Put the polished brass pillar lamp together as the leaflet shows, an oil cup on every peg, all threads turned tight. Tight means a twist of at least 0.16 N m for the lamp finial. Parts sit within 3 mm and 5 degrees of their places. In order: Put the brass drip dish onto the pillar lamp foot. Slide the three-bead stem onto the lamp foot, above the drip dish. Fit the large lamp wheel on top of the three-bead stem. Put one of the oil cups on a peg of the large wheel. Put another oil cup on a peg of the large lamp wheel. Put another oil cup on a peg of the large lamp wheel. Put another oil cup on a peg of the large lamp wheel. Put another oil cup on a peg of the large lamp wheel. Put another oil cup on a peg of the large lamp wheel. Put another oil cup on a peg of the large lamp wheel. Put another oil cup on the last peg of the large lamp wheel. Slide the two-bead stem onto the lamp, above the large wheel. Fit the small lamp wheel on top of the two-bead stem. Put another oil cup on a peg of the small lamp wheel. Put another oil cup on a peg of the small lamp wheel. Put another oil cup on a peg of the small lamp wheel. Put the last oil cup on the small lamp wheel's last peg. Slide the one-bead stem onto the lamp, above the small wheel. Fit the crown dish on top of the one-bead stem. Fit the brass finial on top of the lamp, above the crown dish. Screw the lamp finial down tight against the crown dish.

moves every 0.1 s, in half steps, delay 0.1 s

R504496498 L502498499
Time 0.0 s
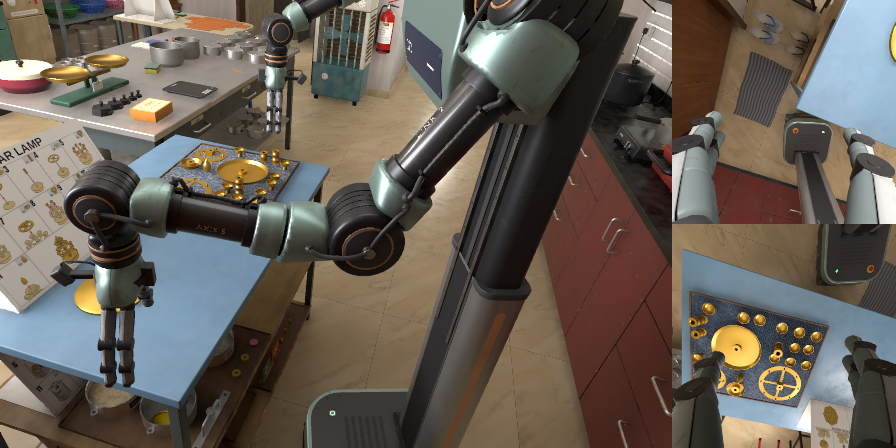C534 R467617557500600500509500400126t500425646i512574647m488574647e533518575 L438633367500600500491500600126t500575645i512426647m488426647e517582374

hold
hold
hold
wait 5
R505498497500502500500t500501500i500499500m500499500 L507500497
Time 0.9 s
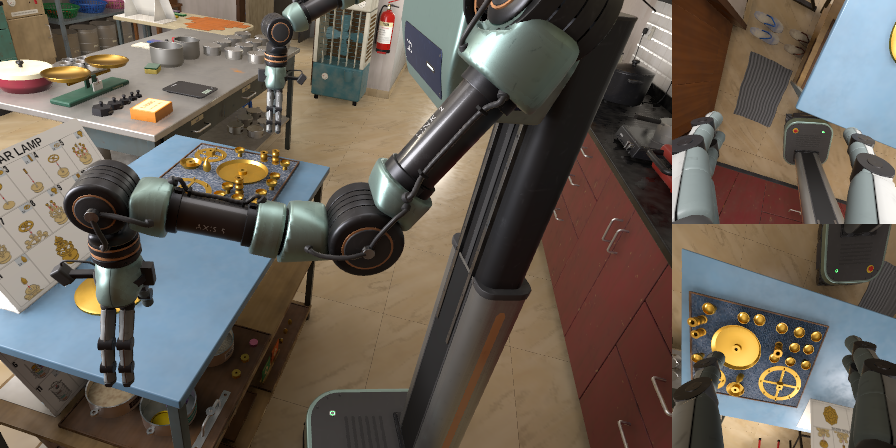C534 R467617557500600500509500400126t500425646i512574647m488574647e534519575 L438633367500600500491500600126t500575645i512426647m488426647e517582374

R507504490500508500500t500509500i500491500m500491500 L529504500
R503510479500516500500t500512500i500488500m500488500 L552510503
R503516468497526499500t500511499i500489499m500489499 L569514506
R501526455494540496500t500508499i500490499m500490499 L582516506
R499536445493552494500t500506500i500489500m500489500 L591518507
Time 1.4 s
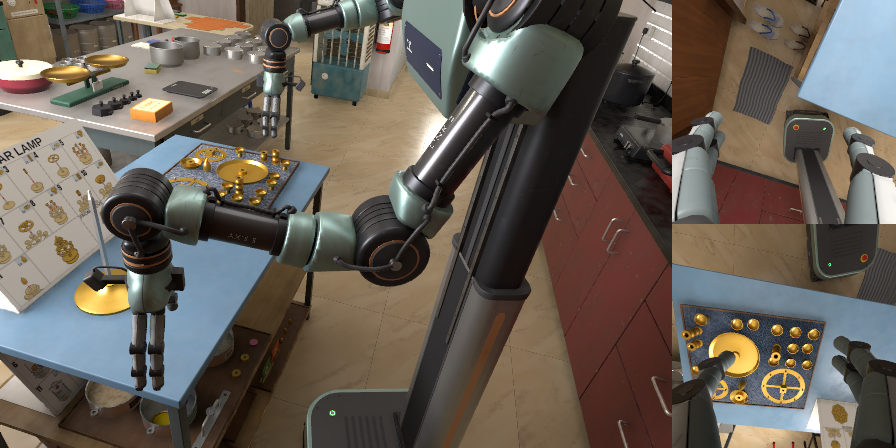C534 R467622550502600497488497401102t500439645i512559647m488559647e541543570 L452636369500600500491500600126t500575645i512426647m488426647e531588375

R496544434491560489500t500506500i500488500m500488500 L602516506
R494554419485568483500t500506500i500488499m500488499 L612512508
R492560411482568475500t500507500i500488494m500488494 L618506507
R492566407478566466500t500508500i500487488m500487488 L622500508
R493560413480556465500t500509500i500487486m500487486 L623492509
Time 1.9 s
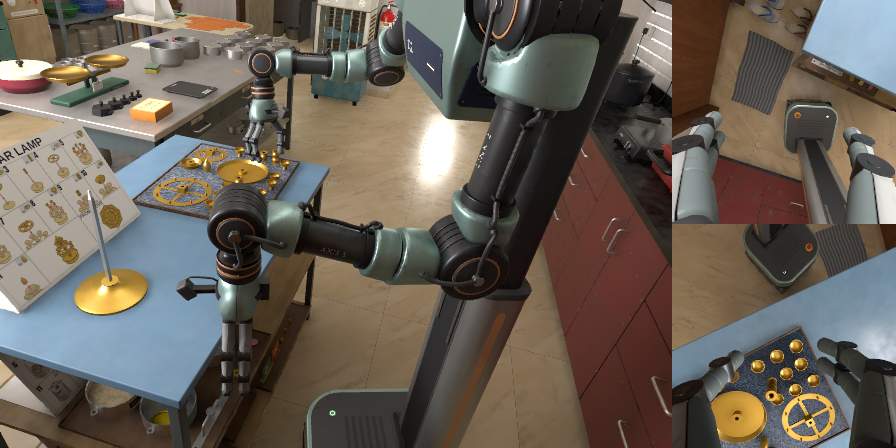C534 R465637528515596477431493428072t500449646i512538641m488538641e535574545 L482638371500600500491500600126t500575645i512426647m488426647e561592378

R495548427484540470500t500509496i500489490m500489490 L624486511
R499530454491522480500t500509491i500497495m500497495 L624478511
R500512480t500509488i500498498m500498498 L624470511500502500500
Rt500512488i500498500m500498500 L607470508
Rt500509493i500499500m500499500 L589474507
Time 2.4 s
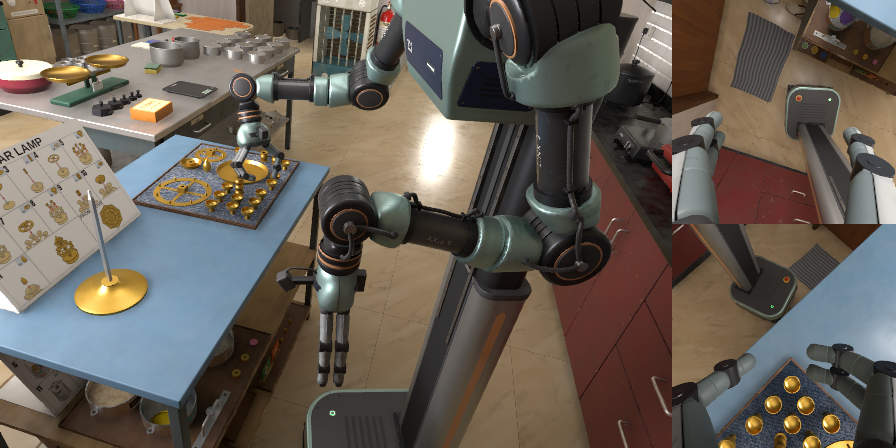C534 R464645517524591466418501443046t500465633i512529630m488529630e528580534 L515632374499600500492500600126t500575645i512426647m488426647e594582382

Rt500503502i500496499m500496499 L554484504
Rt500495504i500499500m500499500 L522494501
Rt500500498
Rt500503496
hold
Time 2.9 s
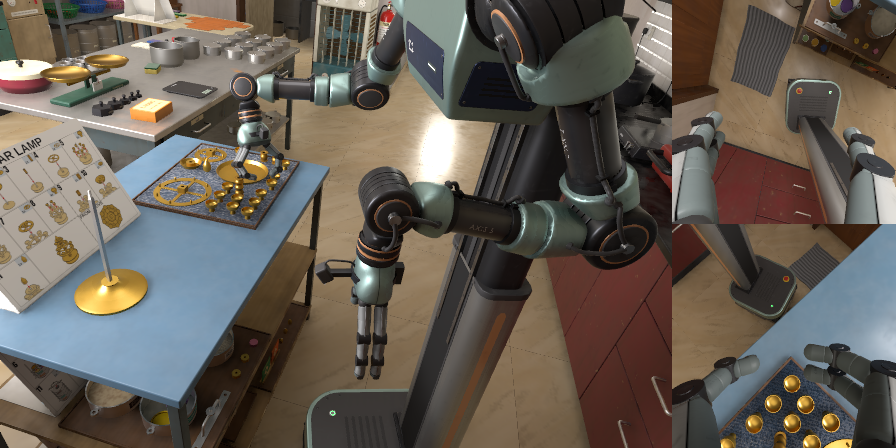C534 R464645517524591466418500443040t500470630i512527630m488527630e528580534 L522630375500600500492500600126t500575645i512426647m488426647e601578383

hold
Rt500502499
R506496499 L505500497
Rt500501500 L505500497
R504496498
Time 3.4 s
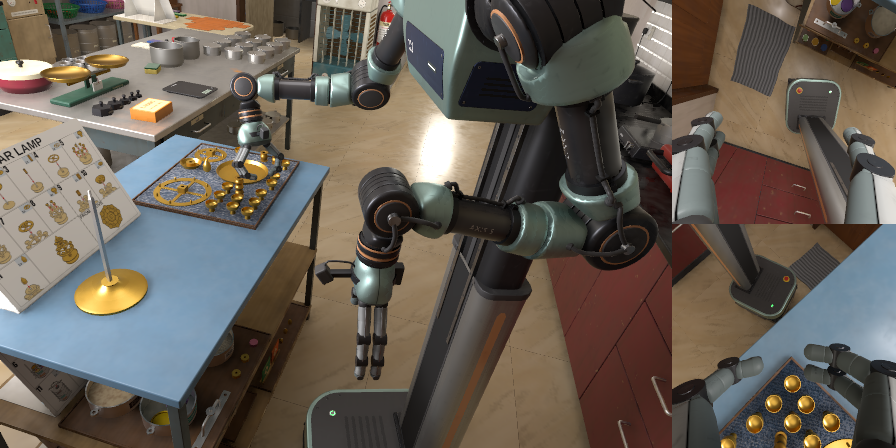C534 R464644517524591466418500443038t500472629i512527630m488527630e529580535 L523630375500600500492500600126t500575645i512426647m488426647e602578382

L502498499
hold
B500499501
B502491508
B505477521
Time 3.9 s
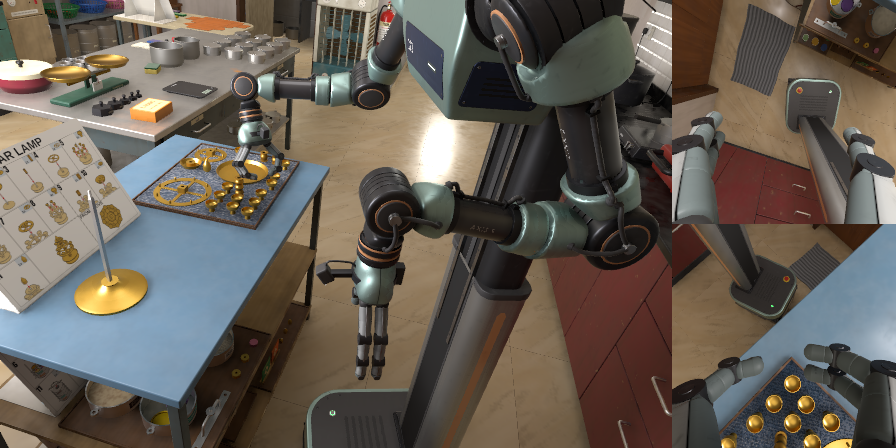C534 R464644517524591466418500442038t500472630i512527630m488527630e528580536 L523630375500600500491500600126t500575645i512426647m488426647e602578384

B508462533
R496504510497500499500 B510452541
B511450543
B510455540
B507466531
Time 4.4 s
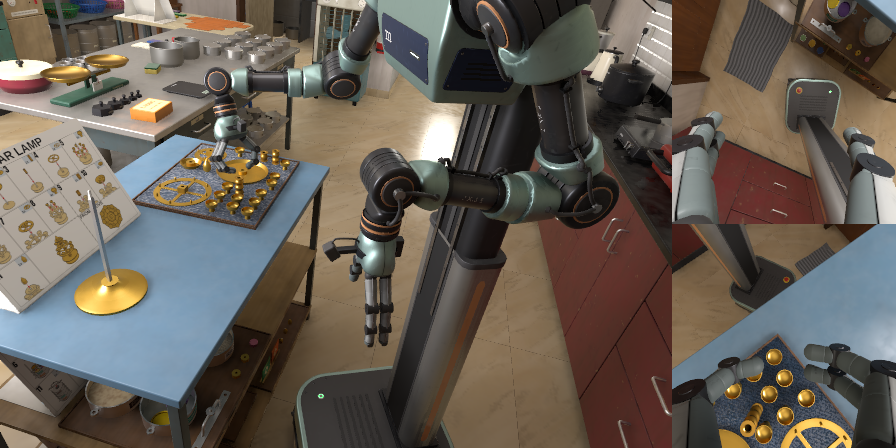C534 R444645526530590469428500431038t500472630i512527630m488527630e506580552 L524630395500600499476501597126t500575645i512426647m488426647e601578413

B504481517
hold
hold
hold
hold
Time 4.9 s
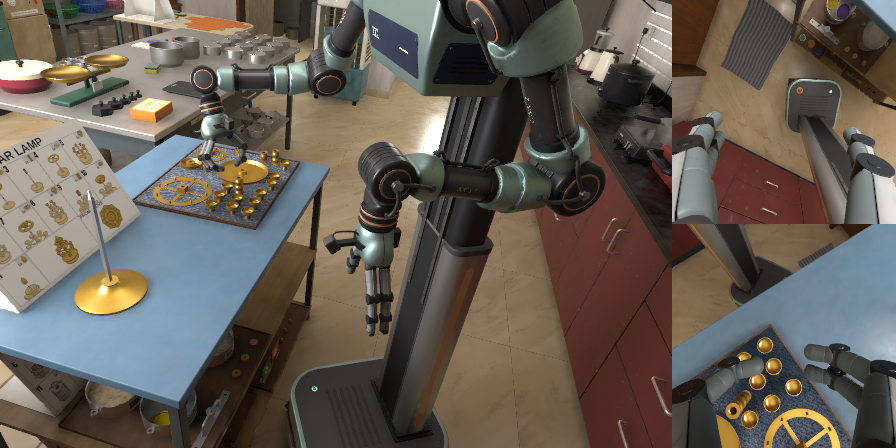C534 R441644524530591471430500429038t500472630i512527630m488527630e501580554 L525630395500600500474500597126t500575645i512426647m488426647e601577417

hold
R498502507
hold
hold
hold
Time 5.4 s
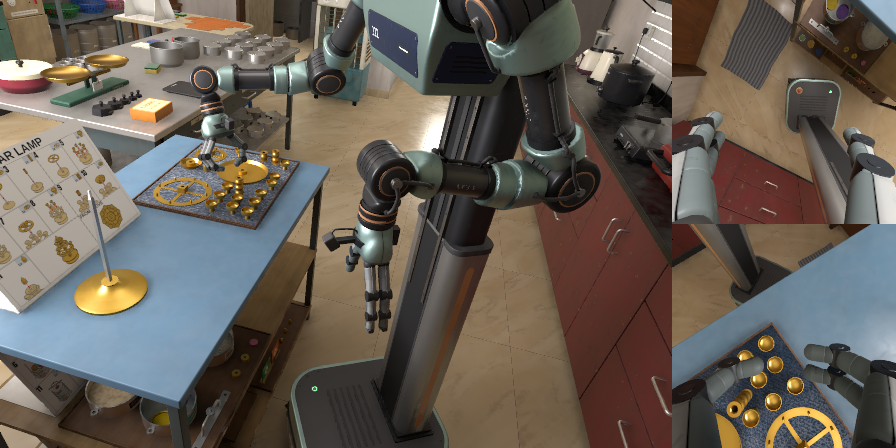C534 R441644526530591470430500429038t500472630i512527630m488527630e501580555 L524630396500600500474500596126t500575645i512426647m488426647e600578418

hold
R501480514498506500500
R498466533496514499500
R498476558491528498500
R500492572485540500500
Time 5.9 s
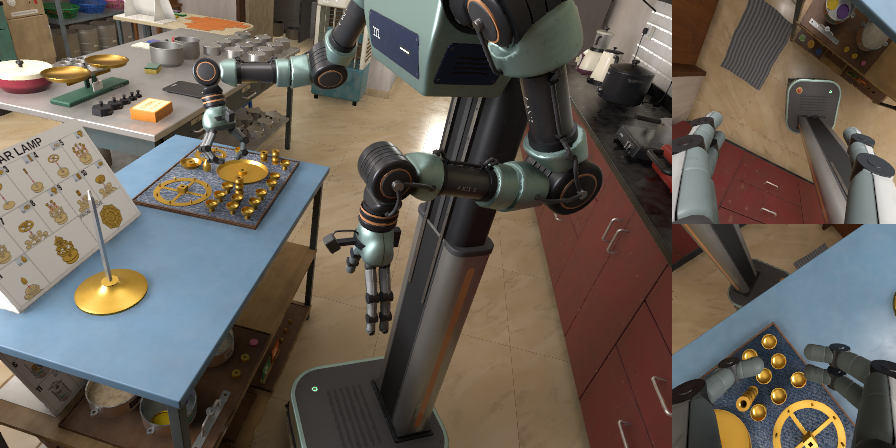C534 R440640532527589464422499438038t500472630i512527630m488527630e502575564 L524630396500600500474500596126t500575645i512426647m488426647e600578418

R500500582484546500500
R498502589484548500500
R496502590483550504500
R497500587483550506500
R498500589485548506500
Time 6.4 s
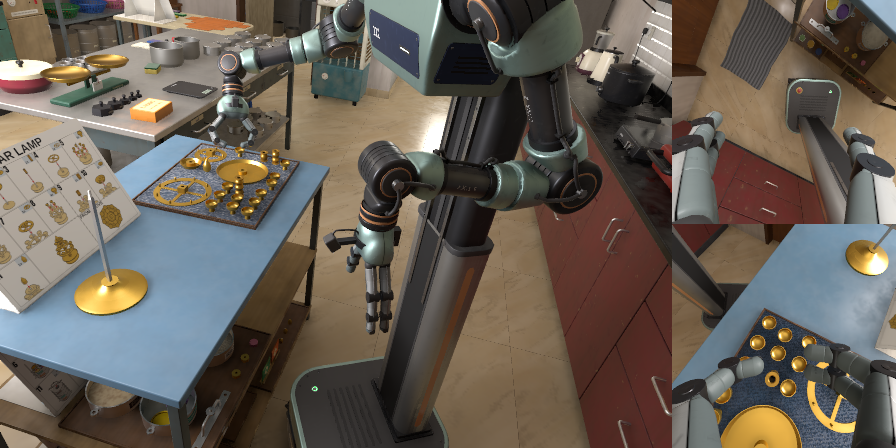C534 R438640556504582443403490479038t500472630i512527631m488527631e508559582 L524630396500600500474500596126t500575645i512426647m488426647e601578418

R497502587485548508500
R497502585486550510500
R497502587488550511500
R498502589488552511500
R500502589489552513500
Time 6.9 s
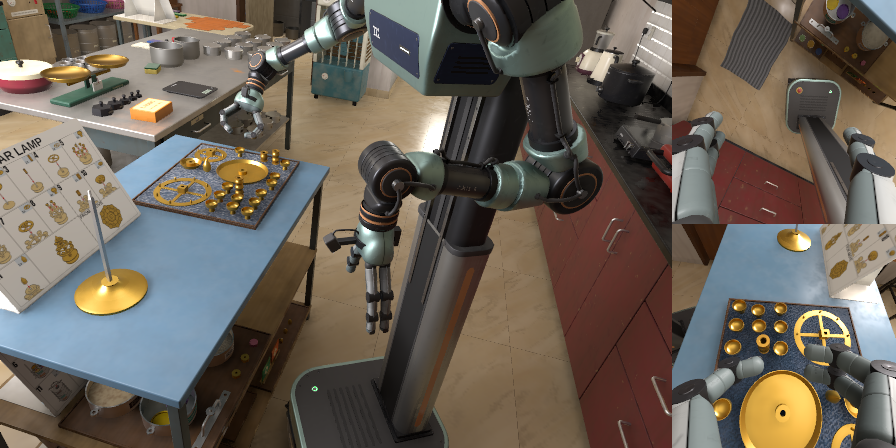C534 R436641581468573440406482528038t500472630i512527631m488527631e513552588 L524630396500600500474500596126t500575645i512426647m488426647e601578418

R499502579491544513500
R499502562495536512500
R498500532498520507500
hold
hold
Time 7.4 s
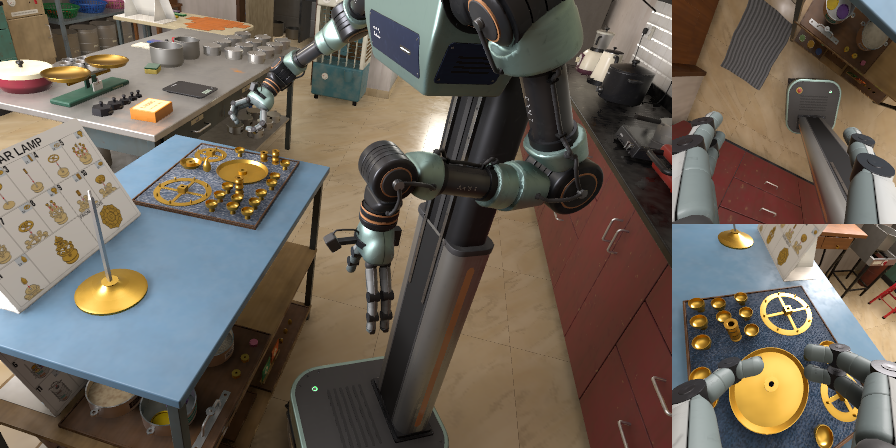C534 R435642596448567447418477553038t500472630i512527631m488527631e515553588 L524630397500600500474500596126t500575645i512426647m488426647e601578418

R501498498
hold
R501504498e500506500 L502506500e499508502
R501518498e500520500 L502520500e499520502
R501532498e500534500 L501534498e499534502
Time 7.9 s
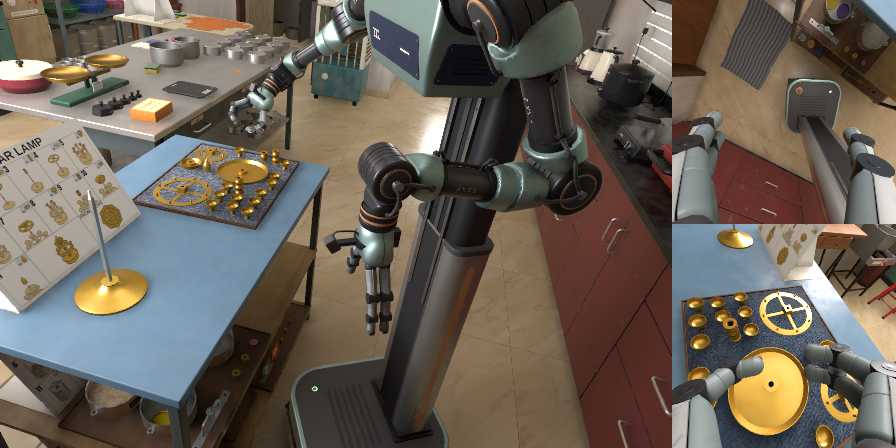C534 R435644595448567447418477552038t500472630i512527631m488527631e515555588 L524632397500600500474500596126t500575645i512426647m488426647e601580418

R500540498e500544498 L500542498e500540502
R500550498e494554491 L500552498e500542502
R501550498e494554491 L501550498e500542502
R501542498e500546498 L501544498e500542500
R502536500e500538502 L501538498e500542500
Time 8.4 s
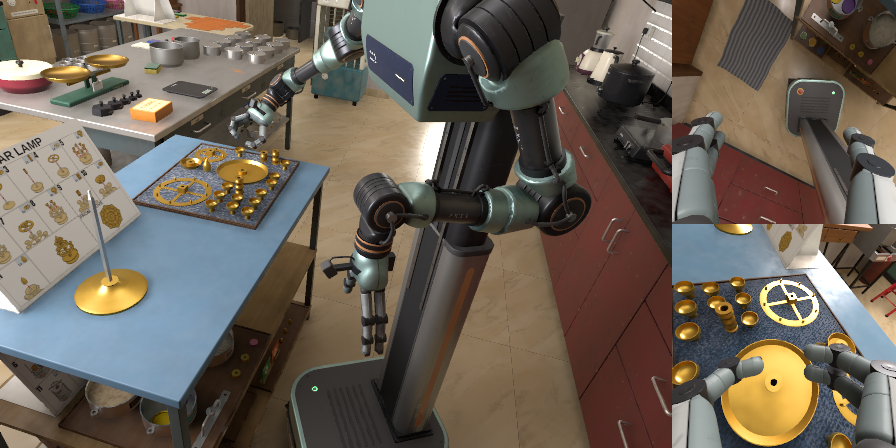C534 R435657595448567447418477552038t500472630i512527631m488527631e514568587 L524645396500600500474500596126t500575645i512426647m488426647e601591418

R502540500e500542500 L501542498e499542502
R501538498e500540500 L501540498e499542502
R501538498e500540500 L501540498e499540502
R500538498e500540500 L500538498e500540502
R500536498e500540500 L501538498e499540502
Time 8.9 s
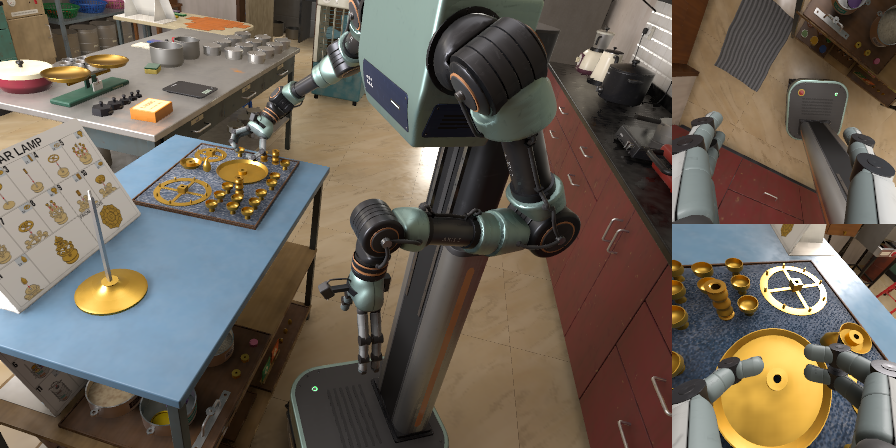C534 R435668595448567447418477552038t500472630i512527631m488527631e514580587 L524657396500600500474500596126t500575645i512426647m488426647e601602418

R501536498e500538502 L502538500e500540502
R502530500e504530507 L502530500e499540502
R502520500e506520509 L501520498e499534502
hold
hold
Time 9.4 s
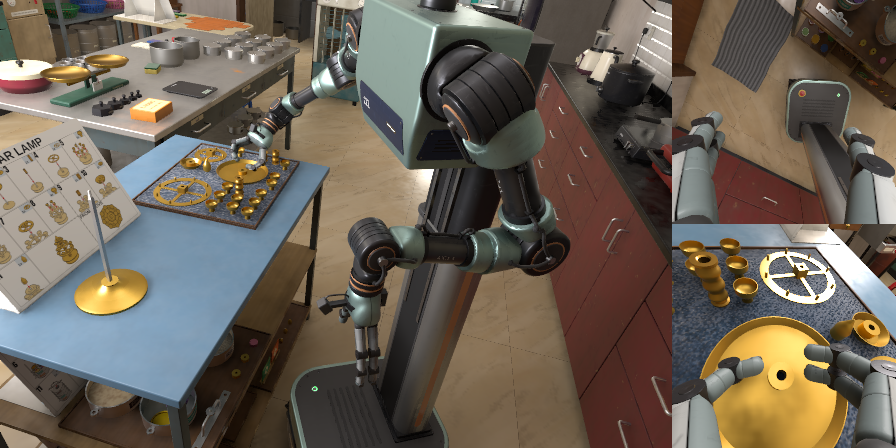C534 R435675596448567447418477552038t500472630i512527631m488527631e515586588 L524663396500600500474500596126t500575645i512426647m488426647e601611418

hold
hold
hold
hold
R502504500
R502508501
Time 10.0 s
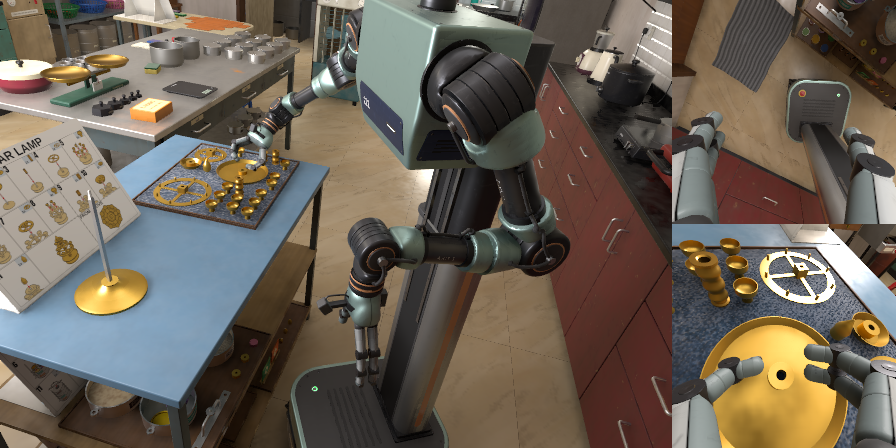C534 R435676596448567447418477552038t500472630i512527631m488527631e515587588 L524663396500600500474500596126t500575645i512426647m488426647e601611418

R502510500
R500508500
R502510501
R502508501500502500500
R502508500
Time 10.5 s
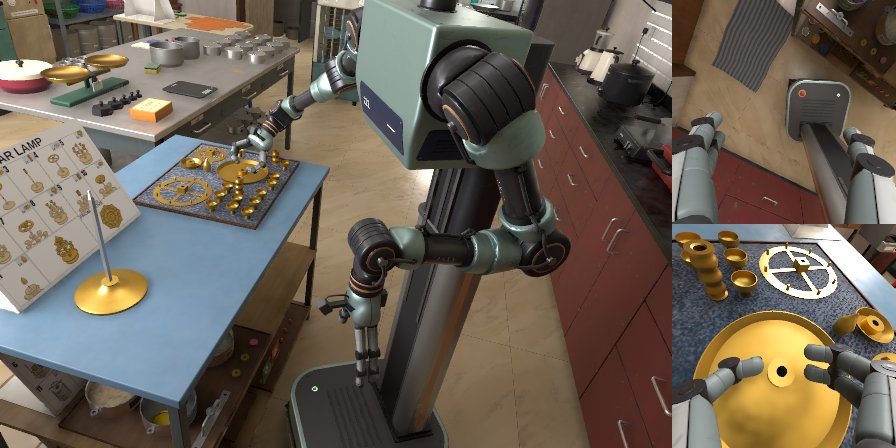C534 R436679596448567447418477553038t500472630i512527631m488527631e513590585 L524663396500600500474500596126t500575645i512426647m488426647e601611418

R502508500
R501510498
R500510498
R501510498
R502508500
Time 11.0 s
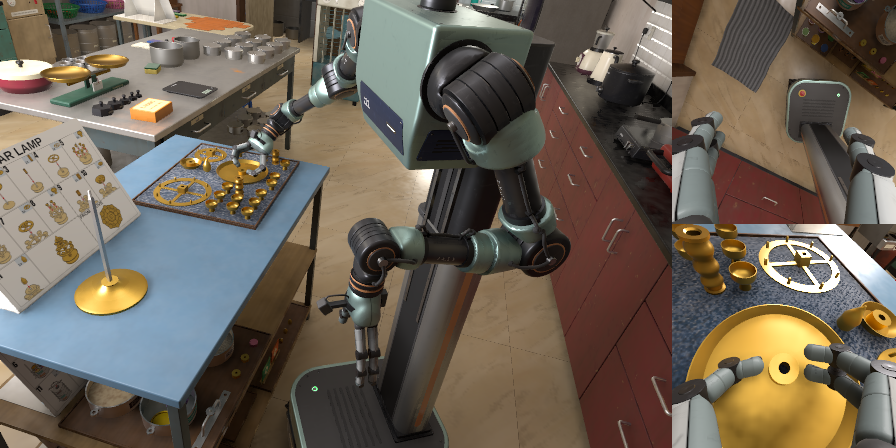C534 R436682596447567448418477553038t500472630i512527631m488527631e511593582 L524663396500600500474500596126t500575645i512426647m488426647e601611418

R500508500
R501498498
hold
R500498500
hold
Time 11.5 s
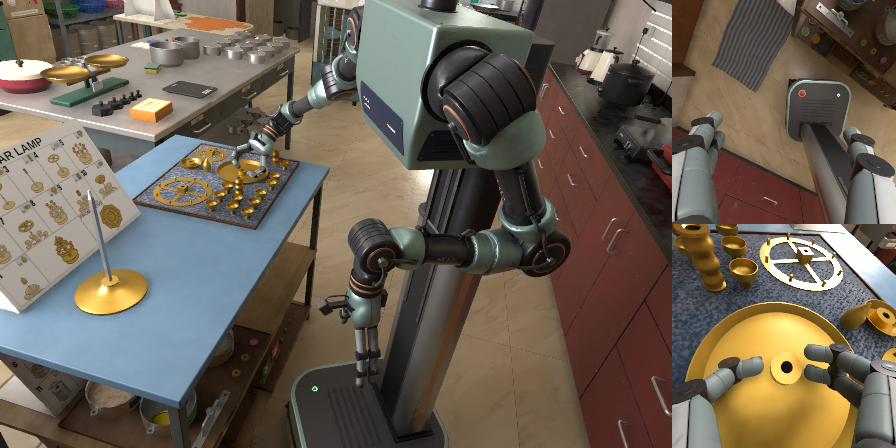C534 R436682596448567448418478553038t500472630i512527631m488527631e510594582 L524664396500600500474500596126t500575645i512426647m488426647e601611418

hold
hold
Rt500505500i500495500m500495500
hold
Ri500495500m500495500
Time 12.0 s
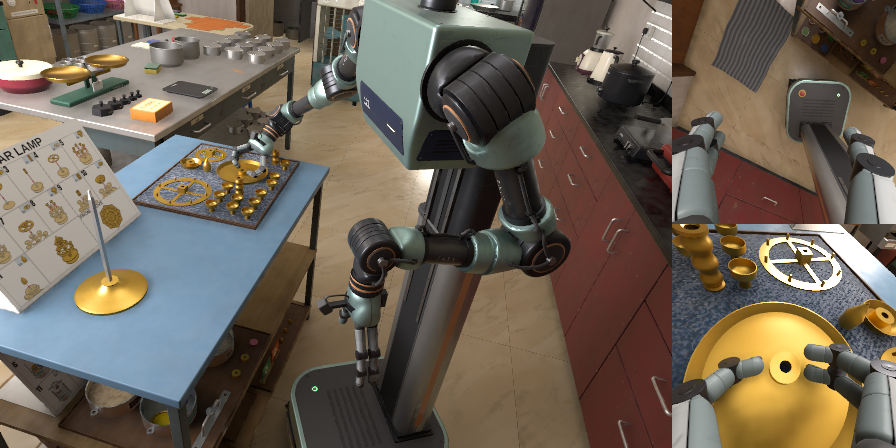C534 R436682596448567448418478553034t500474630i512525631m488525631e510594582 L524663396500600500474500596126t500575645i512426647m488426647e601611418

Rt500503500i500495500m500495500
Ri500495500m500495500
Rt500503500i500495500m500501500
R501500498t500503500i500495500m500501500
Rt500504499i500495500
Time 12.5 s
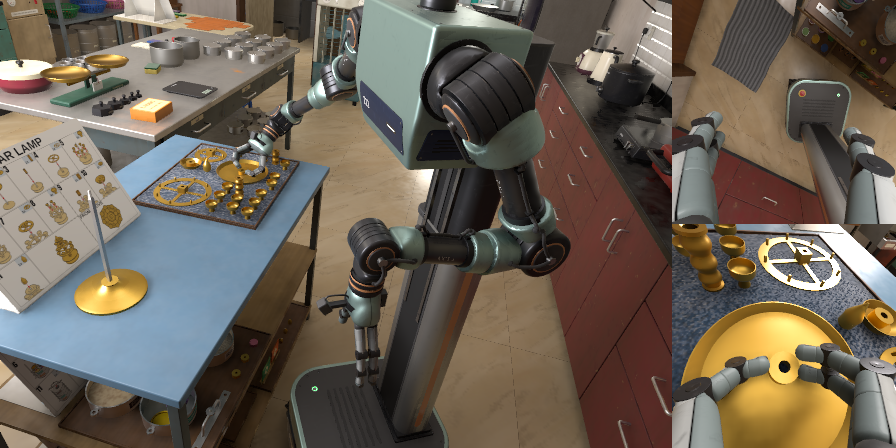C534 R436682596447567448418477553024t500478630i512517630m488522631e510594582 L524663396500600500474500596126t500575645i512426647m488426647e601611418

Rt500498499i500495500
R501500498i500495500
Rt500498500i500495500
R502502500i500495500
Ri500495500
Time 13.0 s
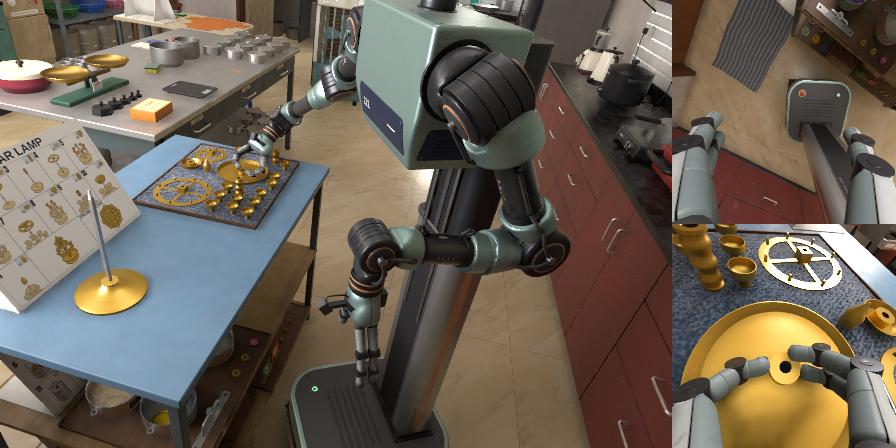C534 R436683596447567448418477553022t500478629i512510631m488523631e509594582 L524663396500600500474500596126t500575645i512426647m488426647e601611418

Ri500495500
Rt500505498i500498498m500496498
Rt500511495i500495496m500492496
Rt500515493i500492494m500488495
Rm500487494
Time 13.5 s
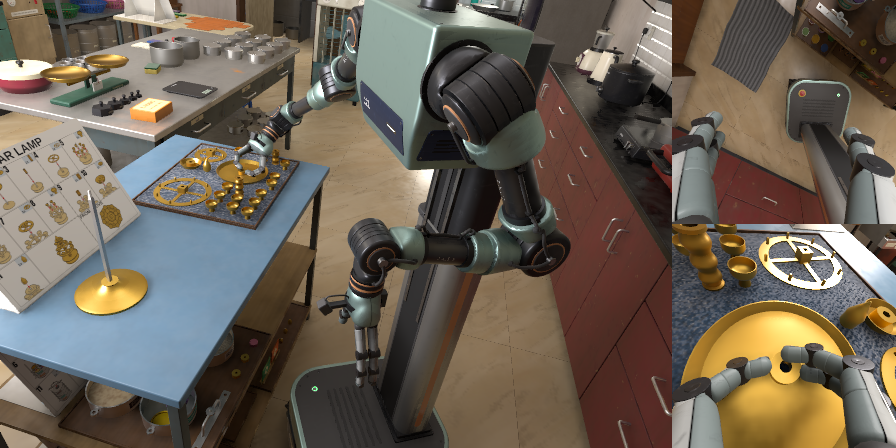C534 R436683596448567447418478553015t500480628i512504628m488522630e509594581 L524664396500600500474500596126t500575645i512426647m488426647e601611418

R498498500500500502500t500514493i500494497m500485494
R498500500t500514492m500484493
Rt500514492m500483493
hold
Ri500499501
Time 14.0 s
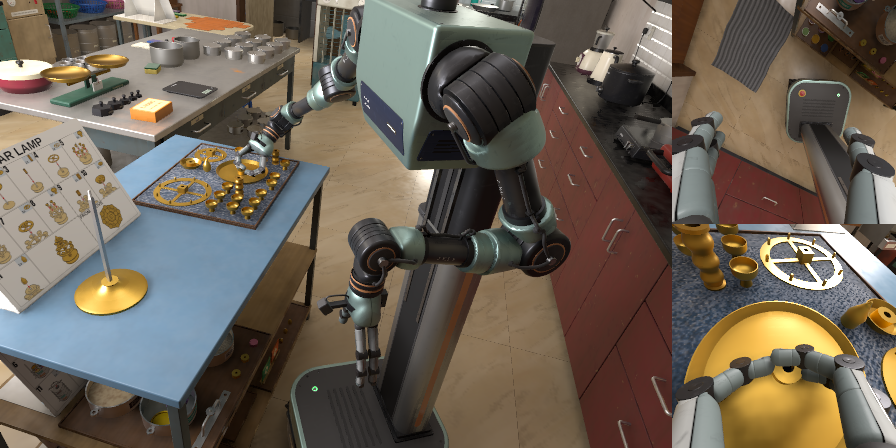C534 R436683596448567447418478553010t500482629i512496625m488523631e509595581 L524664396500600500474500596126t500575645i512426647m488426647e601611418

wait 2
Ri500496502
Ri500513508
Ri500513508
Ri500513508
Ri500514507
Ri500515506
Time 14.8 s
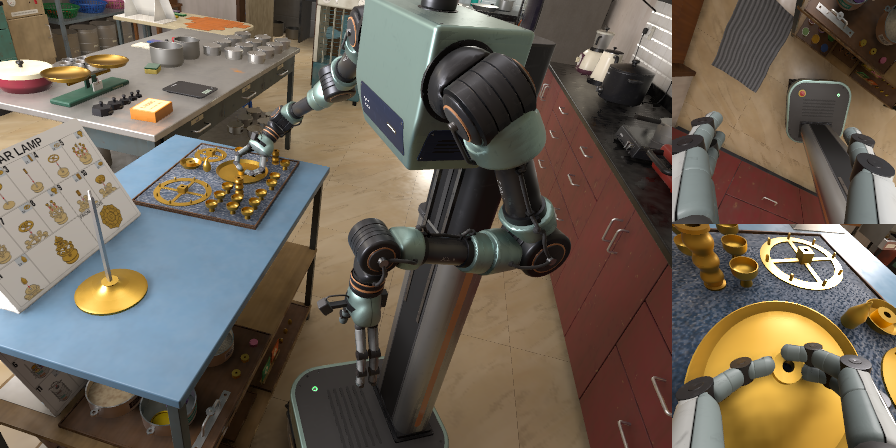C534 R436683596448567447418478553016t500483629i512508635m488523631e509595581 L524664396500600500474500596126t500575645i512426647m488426647e601611418

Ri500515505
Ri500515505
hold
hold
hold
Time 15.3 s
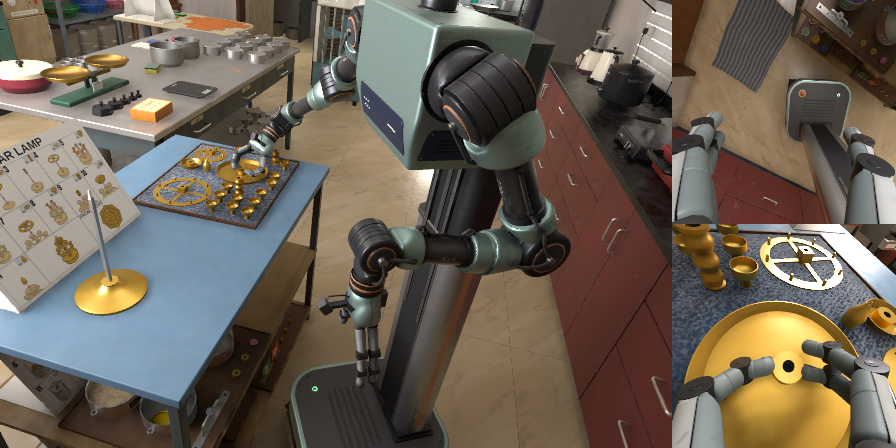C534 R436683596448567447418478553026t500482629i512529643m488523631e509594581 L524664396500600500474500596126t500575645i512426647m488426647e601611418

hold
R498482500
R494460500i500505503
R480438495
R467424484500498502500i500506502
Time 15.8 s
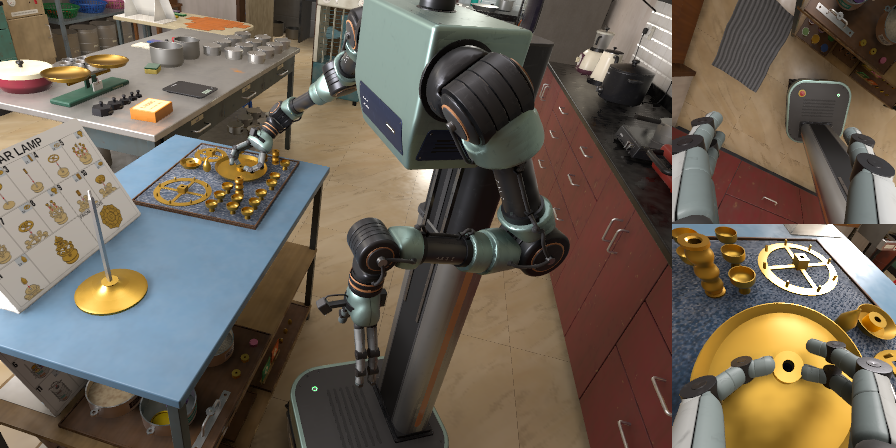C534 R434676596448567448418478553029t500483630i512534645m488523631e514588587 L524663397500600500474500596126t500575645i512426647m488426647e601611418

R446420458500496502500i500504501
R431426431500494500500i500503501
R427432413500494500500
R433434405500494500500
R442436401500492502500
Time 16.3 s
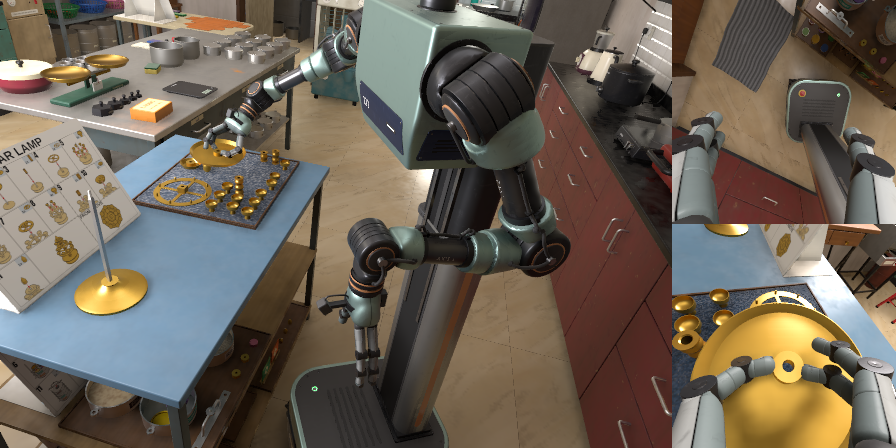C534 R416657577450567445416478549031t500483630i512538646m488523631e510574593 L524664396500600500474500596126t500575645i512426647m488426647e601611418

R445438396500492502500
R452442399500494500500
R453442396500494500500
R458448399500492500500
R460448399499492502500
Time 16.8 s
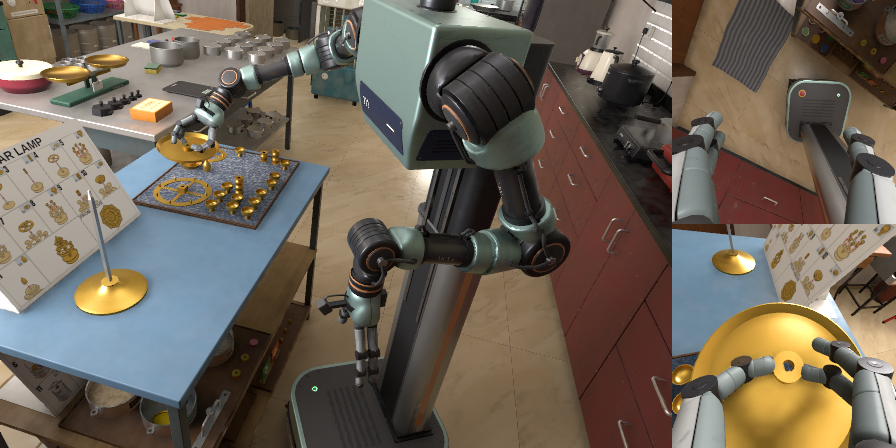C534 R402642549454567442412477542031t500483630i512538646m488523631e505578590 L524664396500600500474500596126t500575645i512426647m488426647e601611418

R461448392499494502500
R462448388500494500500
R464448381500492500500
R468450380500492502500
R472452379500492502500
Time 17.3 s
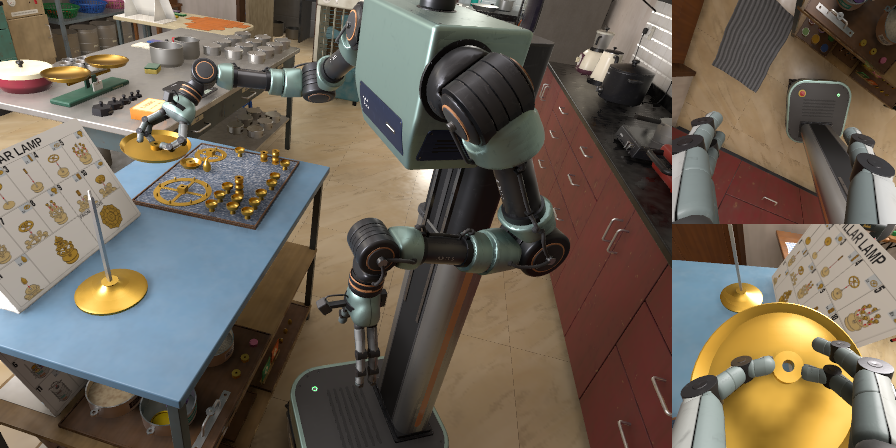C534 R392629518458567438410477536031t500483630i512538646m488523631e493598572 L524664396500600500474500596126t500575645i512426647m488426647e601611418

R473450377500492502500
R478454378502492501500
R481454375500492500500
R485458376500494500500
R490460370500492502500
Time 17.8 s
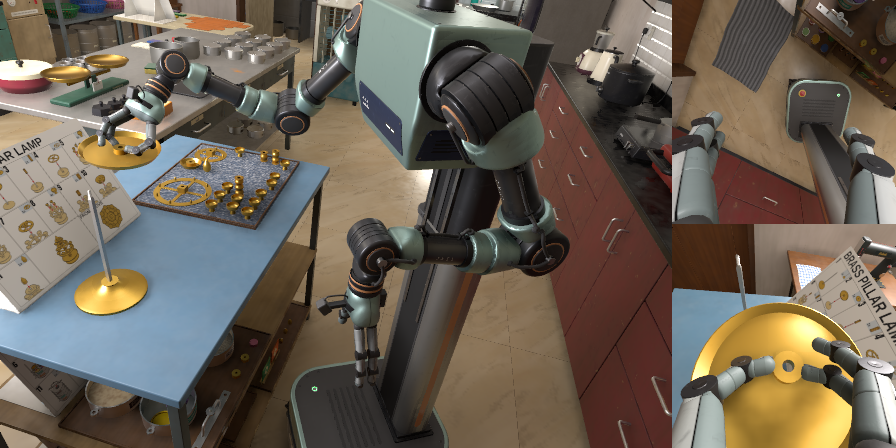C534 R385618484463567436407477530031t500483630i512538646m488523631e478608539 L524664396500600500474500596126t500575645i512426647m488426647e601611418

R495464371500492502500
R500466370500492500500
R511474371500492500500
R522486381500494500500
R531506416500496502500
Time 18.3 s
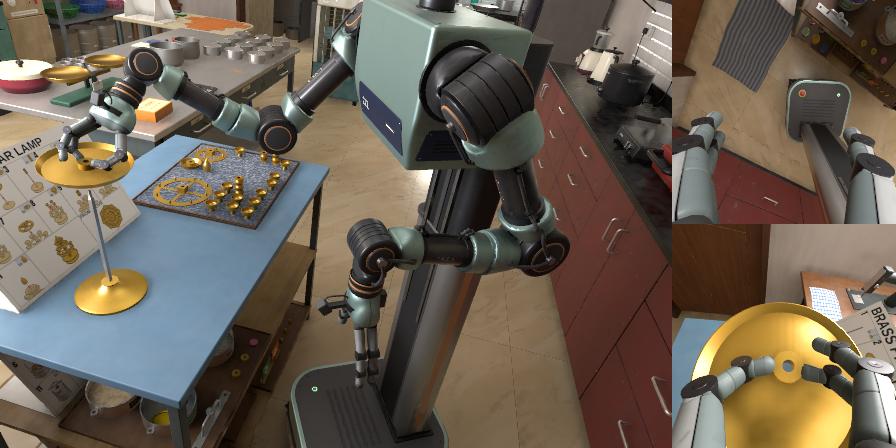C534 R385612449467567433405477523031t500483630i512538646m488523631e474607507 L524664396500600500474500596126t500575645i512426647m488426647e601611418

R532522449
R522518480
R508504498
hold
R502498501500498498500
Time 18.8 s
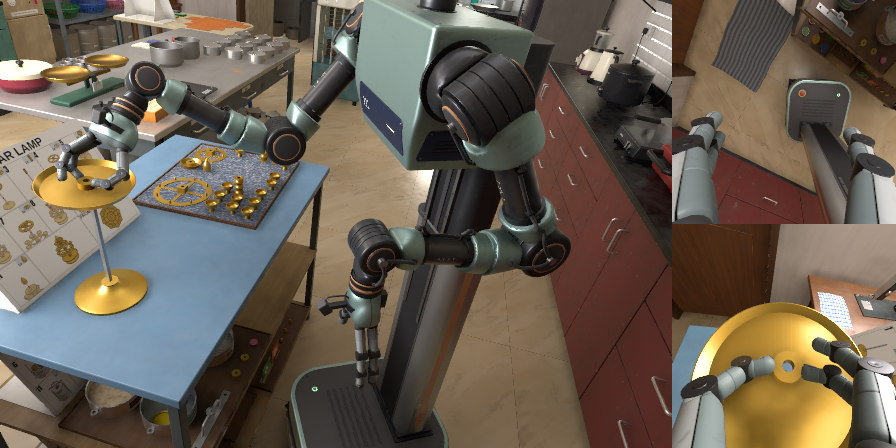C534 R390615442467567433405476522031t500483630i512538646m488523631e478609501 L524664396500600500474500596126t500575645i512426647m488426647e601611418

hold
R502494501500500500500
hold
R505496503
R506496500
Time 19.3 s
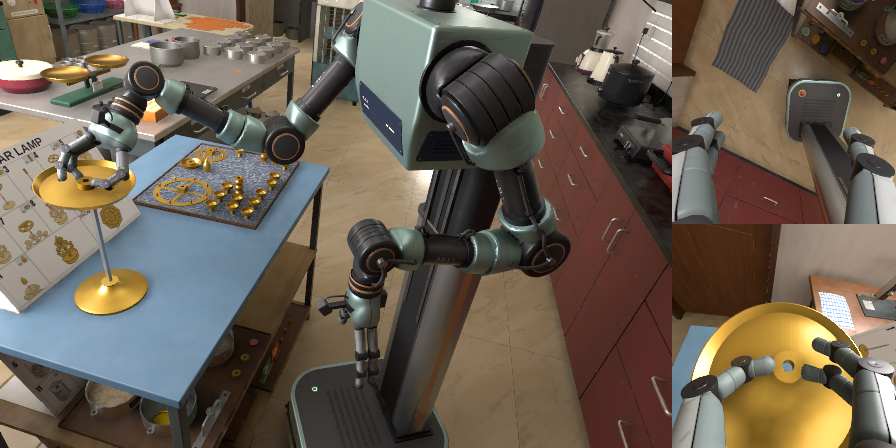C534 R390615442468567433405477521031t500483630i512538646m488523631e478609502 L524664396500600500474500596126t500575645i512426647m488426647e601611418

R506496500
hold
hold
hold
R501502504493500487500
R497508505486500479500
